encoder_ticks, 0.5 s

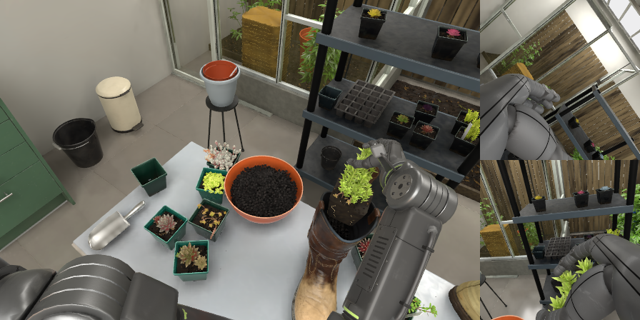R joints -31 50 71 93 79 -62 34, 350 -667 1203, 68 36 -64, 53 -85 7, 48, tips 13 12 104, 17 65 105, 4 79 105, -12 69 102, -23 71 91. L joints 58 28 -12 112 74 -64 97, 517 74 1483, -3 -100 8, -99 4 12, 81, tips 13 10 103, 18 -89 104, 3 -89 105, -11 -90 102, -24 -88 86. Torso joints 871. Camera -46 -358 1672, 66 -10 -74, -15 -99 -1
1699,2614,2861,3106,2949,1339,2431,48,13,12,104,17,65,105,4,79,105,-12,69,102,-23,71,91,2714,2361,1907,3327,2895,1317,3157,81,13,10,103,18,-89,104,3,-89,105,-11,-90,102,-24,-88,86,871

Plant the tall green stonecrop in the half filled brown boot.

1729,2530,2757,3072,2949,1438,2327,33,13,34,100,14,55,104,3,63,102,-7,66,102,-23,71,92,2711,2361,1908,3328,2896,1318,3156,81,13,10,103,18,-89,104,3,-89,105,-11,-90,102,-24,-88,86,872
